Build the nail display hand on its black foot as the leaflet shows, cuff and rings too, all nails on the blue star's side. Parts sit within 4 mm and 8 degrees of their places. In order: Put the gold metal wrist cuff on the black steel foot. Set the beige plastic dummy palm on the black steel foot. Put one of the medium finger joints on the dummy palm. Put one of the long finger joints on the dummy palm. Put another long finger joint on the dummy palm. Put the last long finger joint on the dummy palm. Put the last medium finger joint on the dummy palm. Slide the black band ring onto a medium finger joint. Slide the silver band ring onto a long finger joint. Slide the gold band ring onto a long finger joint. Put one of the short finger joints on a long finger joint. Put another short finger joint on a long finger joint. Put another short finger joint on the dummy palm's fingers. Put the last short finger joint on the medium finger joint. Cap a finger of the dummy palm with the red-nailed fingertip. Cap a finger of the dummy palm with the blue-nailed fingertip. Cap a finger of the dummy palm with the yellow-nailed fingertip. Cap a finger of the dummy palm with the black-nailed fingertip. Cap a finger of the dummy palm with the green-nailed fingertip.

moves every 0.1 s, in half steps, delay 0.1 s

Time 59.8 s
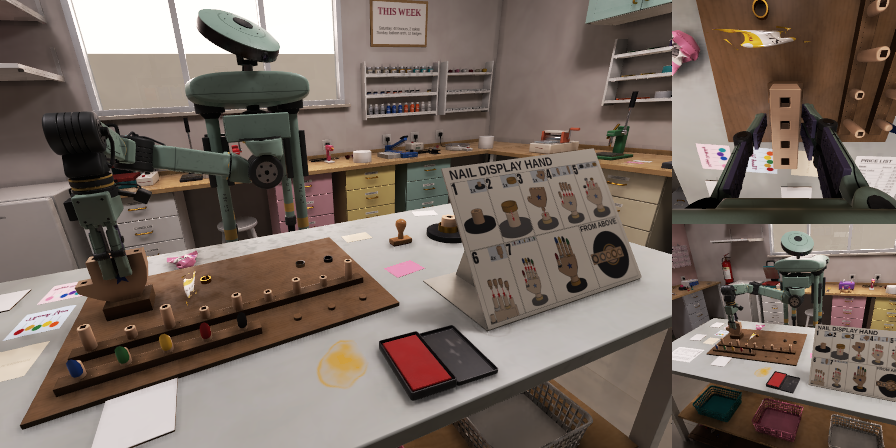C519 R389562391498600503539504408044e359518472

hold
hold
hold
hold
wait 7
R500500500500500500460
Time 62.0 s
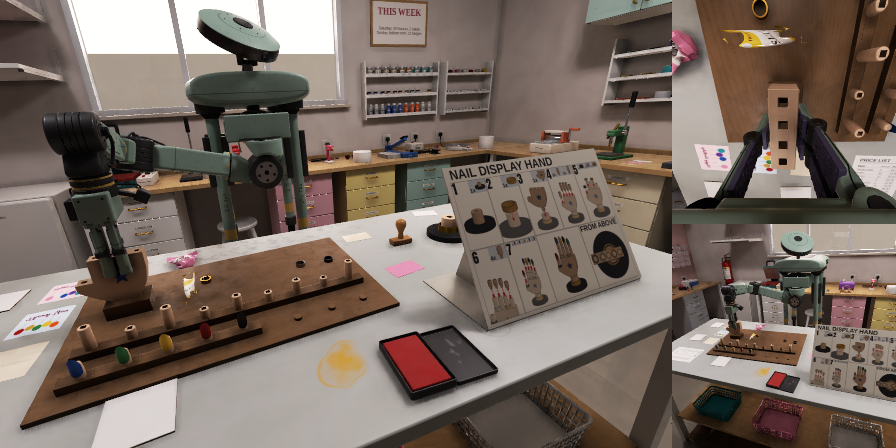C519 R389562391498600503539503408028e359519473

hold
hold
hold
R500488500
R500474500
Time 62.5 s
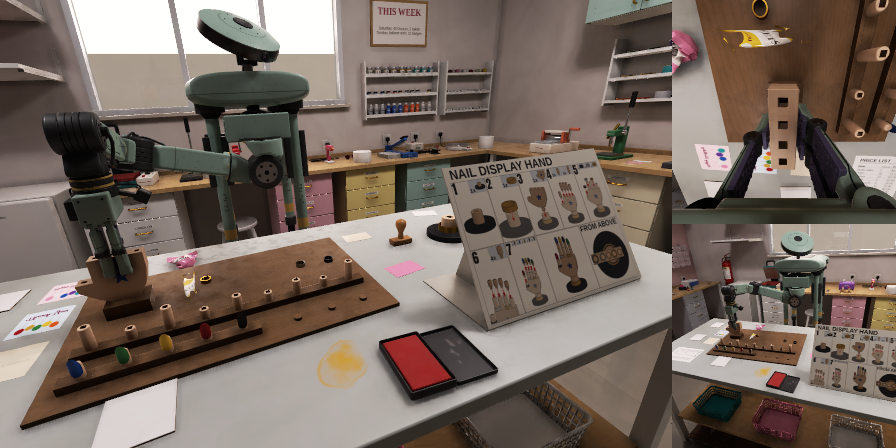C519 R389562391498600503539503408028e359519473

R500454500
R504440501
R520434507
R538440515
R568454529500498500500
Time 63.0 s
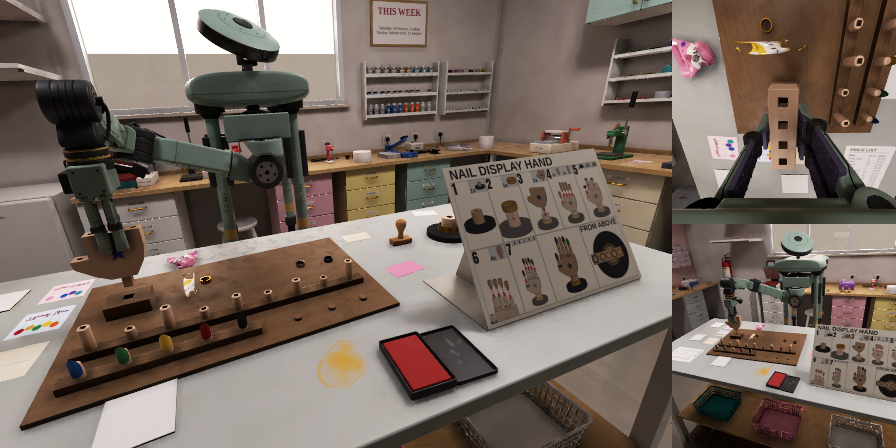C519 R391548392498600503539503408028e361512472

R591470538
R602484543500498500500
R603492544
R606496548501498498500e516478492
R604498547
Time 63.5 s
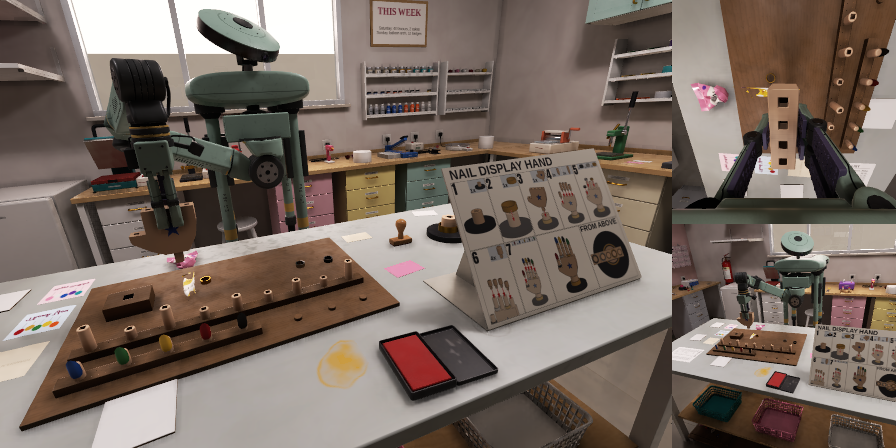C519 R416542403497600502541503409028e364506471

R602496546500498497500
R602496546e522498466
R602496546e526508453
R607498547501498498500
R605498546
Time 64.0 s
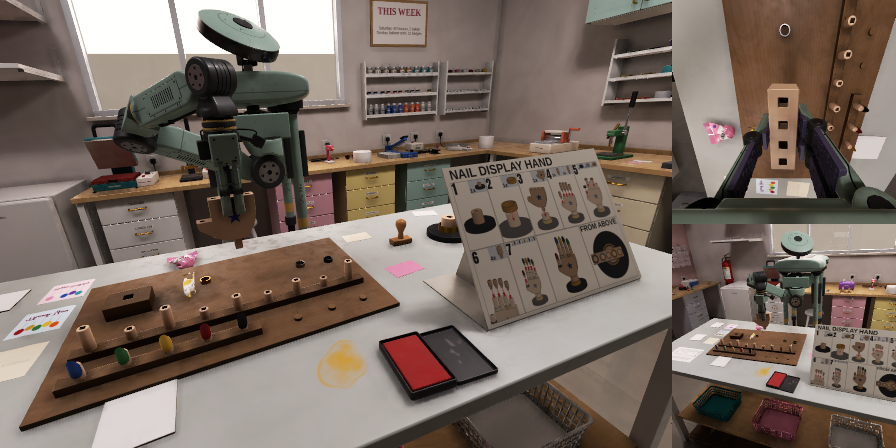C519 R444542416498600502542503409028e371503463

R602496546498498499500
R602496546e555486453
R602496546500498497500e563498442
R607496547501496498500e572508433
R603496544e579506438
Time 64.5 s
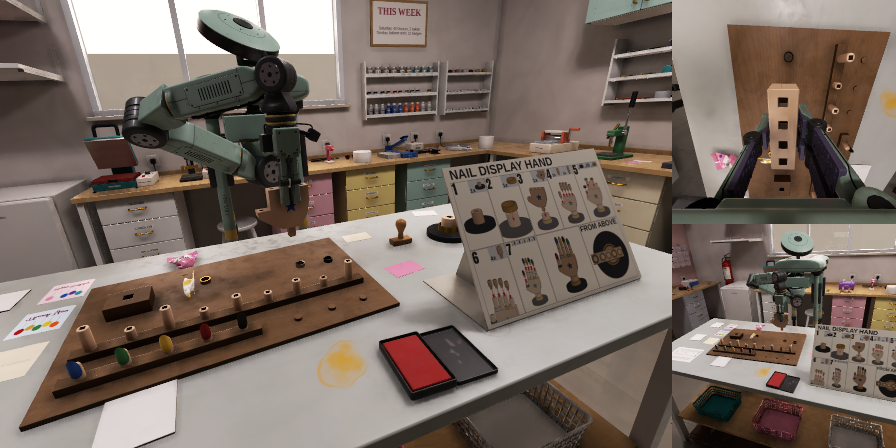C519 R472541428498600501544502410028e385499451

R603498544500498497500e583496449
R602496546500498497500e592504447
R604496547e599500455
R605498546498498499500e607504461
R604496547498498499500e609506467
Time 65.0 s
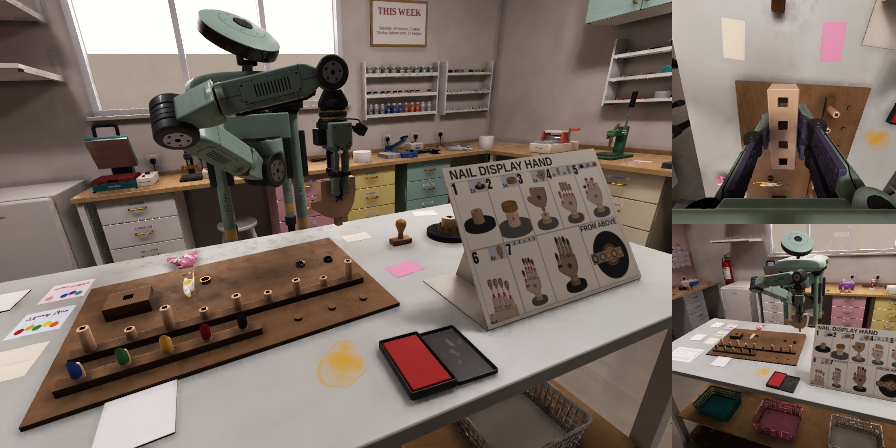C519 R500540441499600501545502411028e410499436

R602496546
R601496545500498497500e608502486
R604496547e616512489
R605498546498498499500e615504501
R603498544498498499500
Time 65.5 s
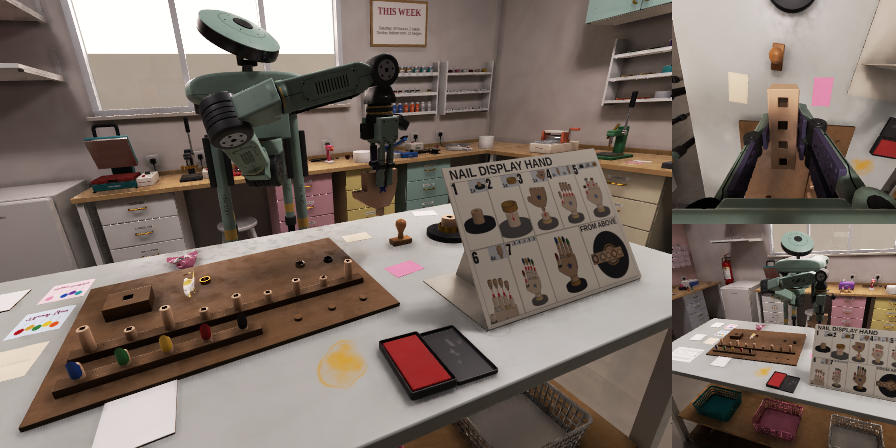C519 R528540453499600501547501412028e440500430

R604496547500498497500
R602496546500498497500
R602496543500498497500
R603496544
R603496544500498497500
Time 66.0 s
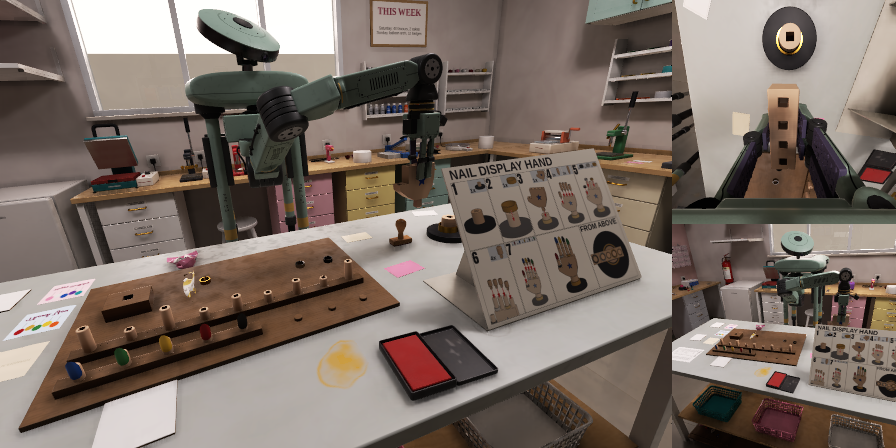C519 R556539466499600501549501413028e470498438

R602500543
R593512539
R576522532497498498500
R546528518
R521530505500500497500
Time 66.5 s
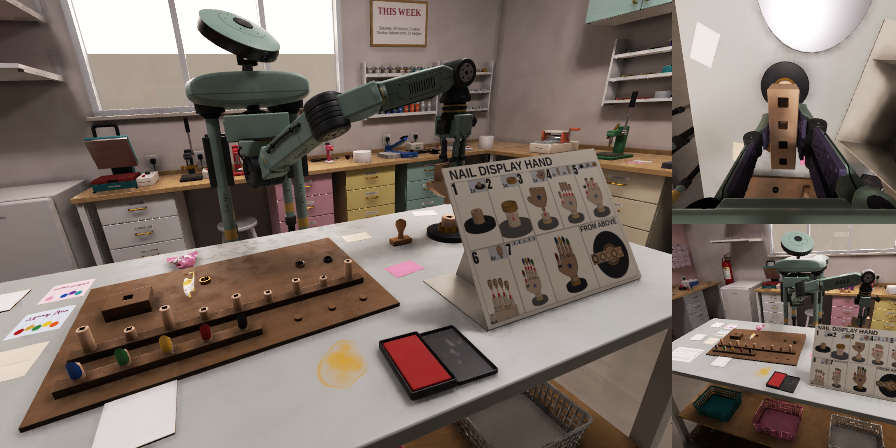C519 R579542477499600500550500413028e494501452

R505524496
R500514497
R498506499
hold
R501500498
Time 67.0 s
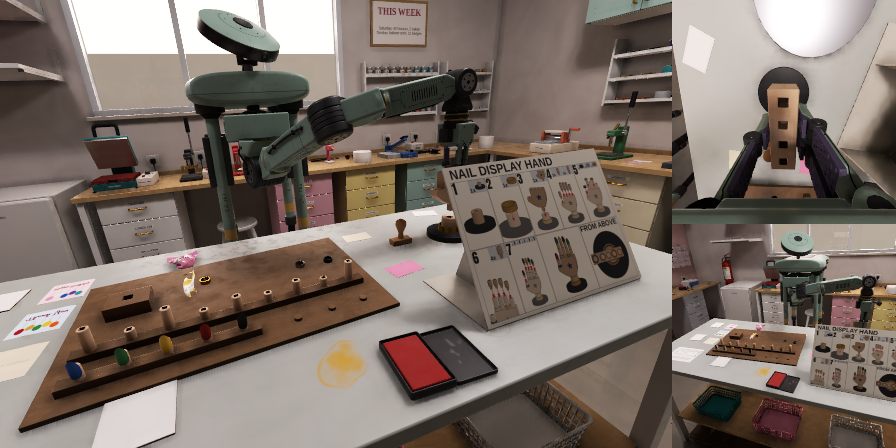C519 R580547477500600500550500413028e495504452

R500500500
hold
hold
hold
hold
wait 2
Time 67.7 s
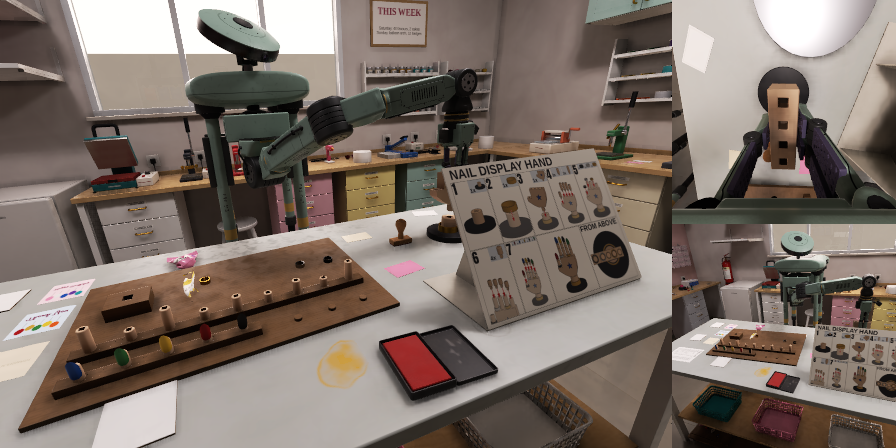C519 R580547477500600500550500413028e495504452

hold
hold
hold
hold
hold
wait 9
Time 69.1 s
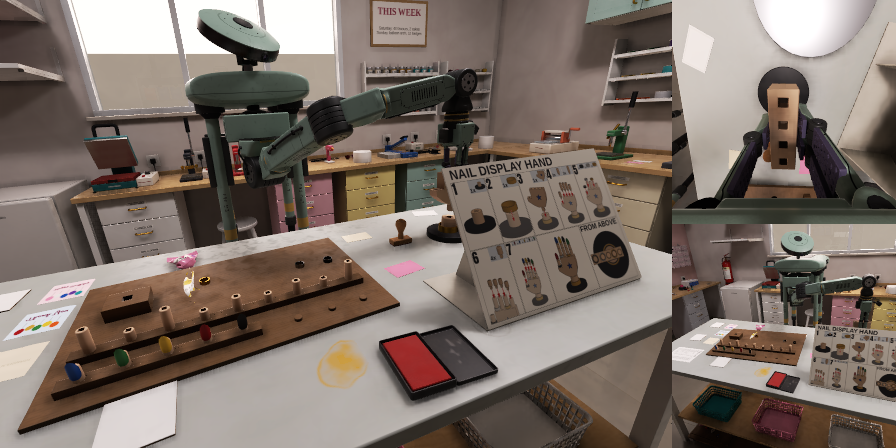C519 R580547477500600500550500413028e495504452

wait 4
R500510500
R500520500
R500524500
R500520500
R500514500
R500510500
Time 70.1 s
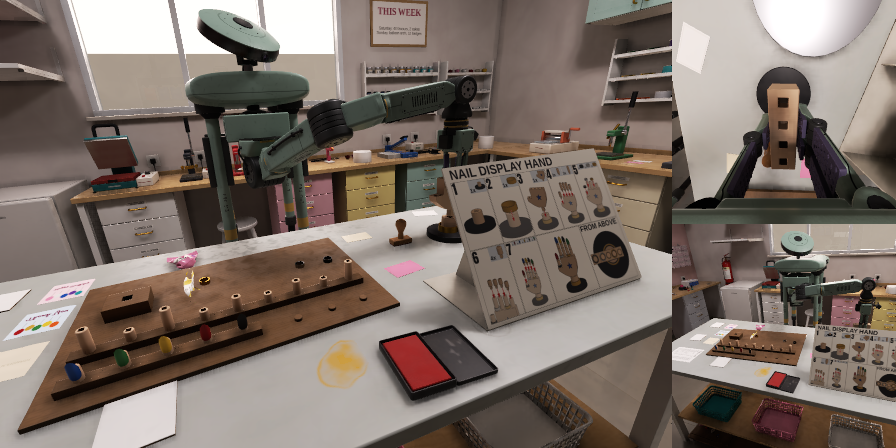C519 R580552477500600500550500413028e495506451

R500508500
R501506498
hold
hold
R500514497
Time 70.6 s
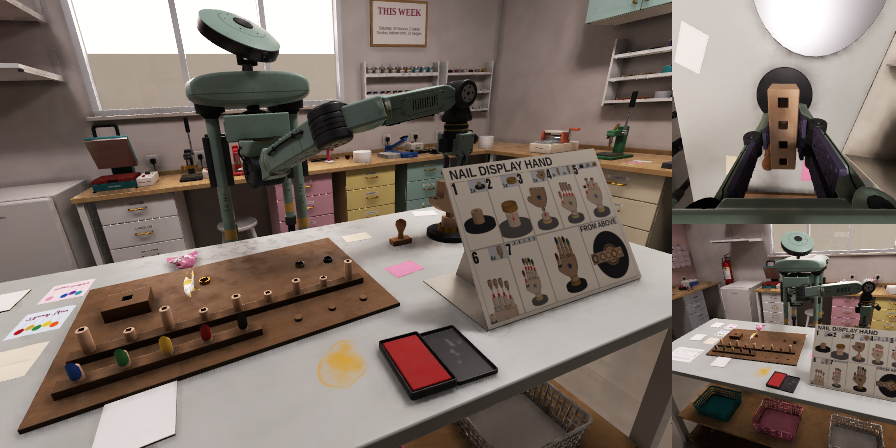C519 R580553477500600501550501413028e495507450

R500526497
R500528497
R501518498
R501508498
hold
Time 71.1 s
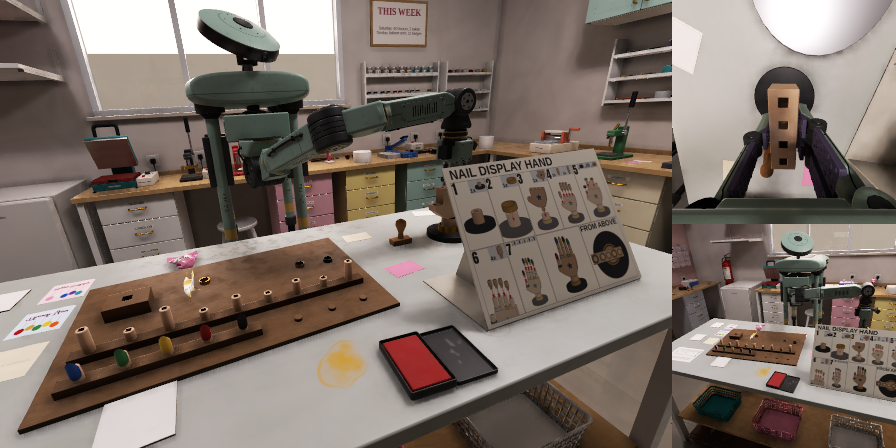C519 R580558477500600501550501413028e495509449

hold
R501504498498500499512
hold
hold
hold
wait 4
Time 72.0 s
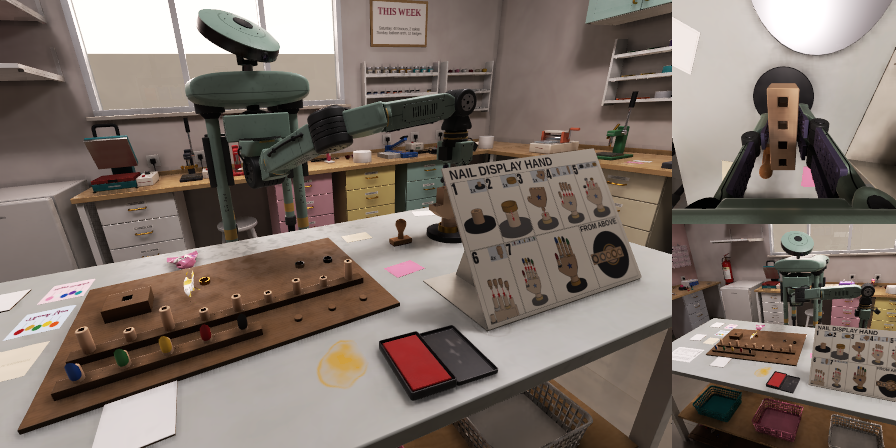C519 R581559477500600500550500413034e495509449

hold
hold
hold
hold
R500488500
R500474500
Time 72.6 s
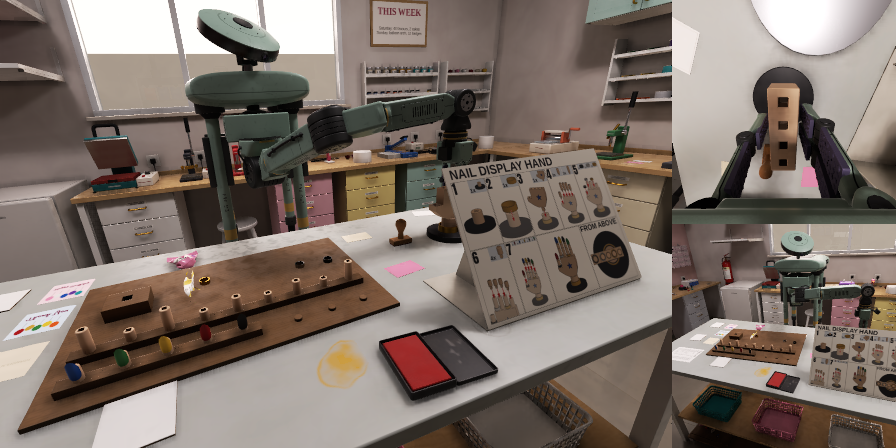C519 R580559477500600500550500413040e495509449

R499456502
R498444499
R485442490500502500500
R469448478500504500500
R445466460500506500500
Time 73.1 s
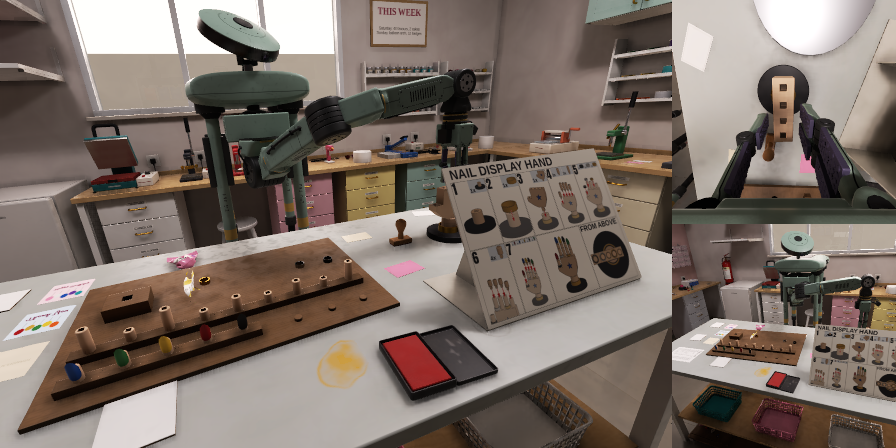C519 R578546476501600500549500413040e494504451

R426482445500506500500
R415498437502506501500
R412508437500508503500
R410514436500510503500
R410514436502510501500
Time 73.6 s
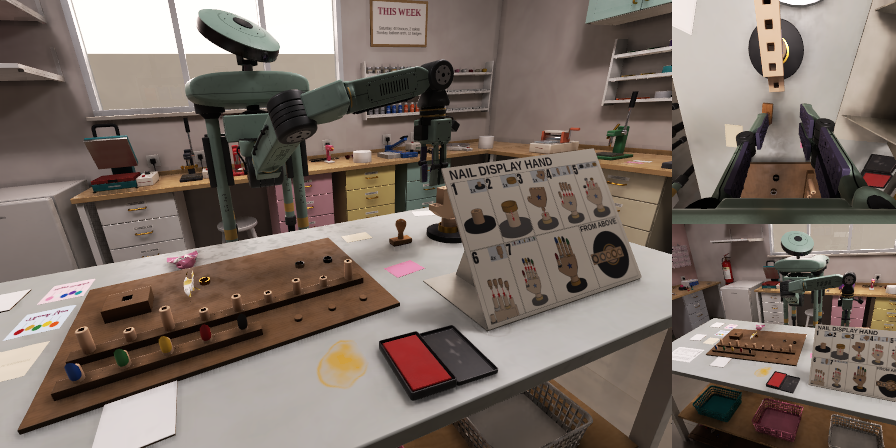C519 R558543461501600499543499410040e474500439

R410514436502508501500
R412514437502508504500
R410516436502510504500
R414514438502512501500
R414514438502510501500
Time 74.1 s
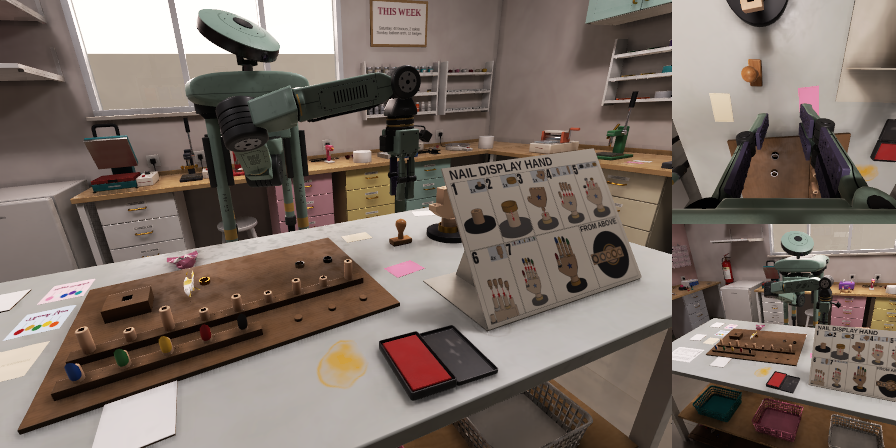C519 R534547444500600501535501406040e449502430

R410514436500510503500
R410514436500510503500
R412512437500512503500
R412514437500512503500
R414514438500510503500
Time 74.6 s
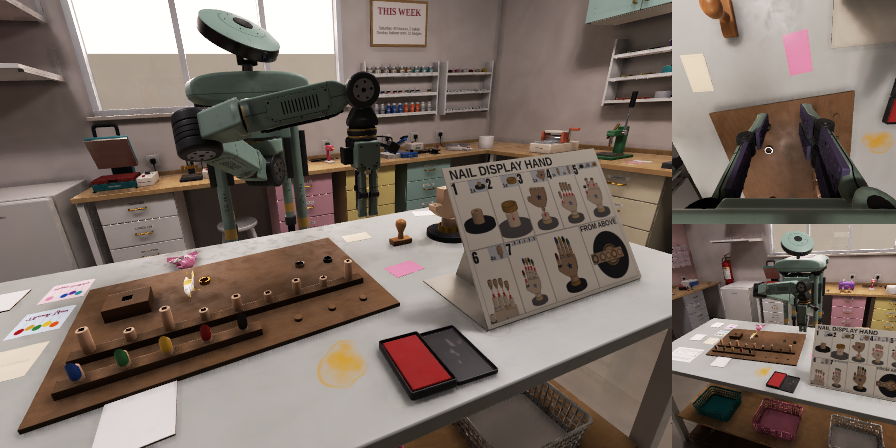C519 R510550427500600501525502403040e424506428

R412514437500510503500
R412512437500510500500
R412512437500510500500
R410514436500512503500
R412514437500510503500
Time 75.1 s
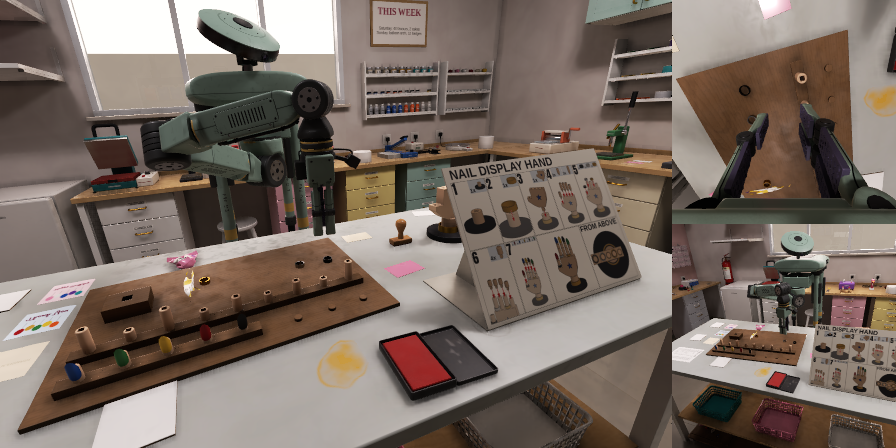C519 R486554410500600502516502401040e403512433

R414514438499510502500
R410514436499510502500
R412512437500508503500e459498527
R414514438499508502500e465486529
R415518440499508502500e471492523
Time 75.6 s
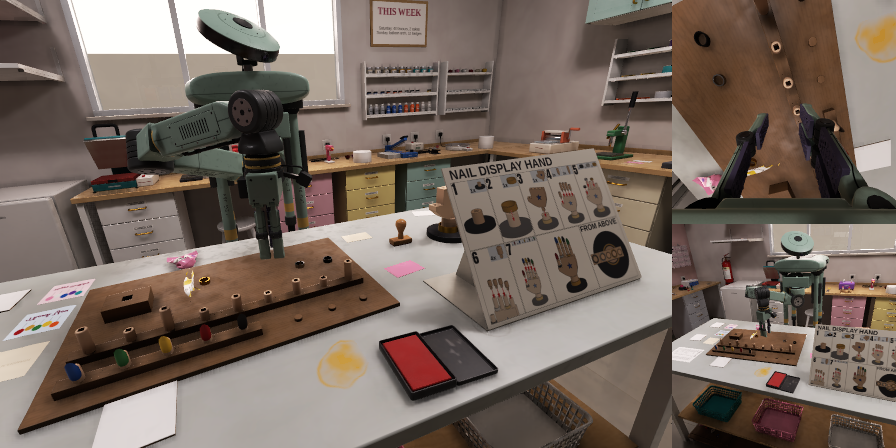C519 R463558393498600503507503400040e390515439

R424526445500506500500e475512514
R439536454500504500500
R463538473499504502500
R485532490
R497522498
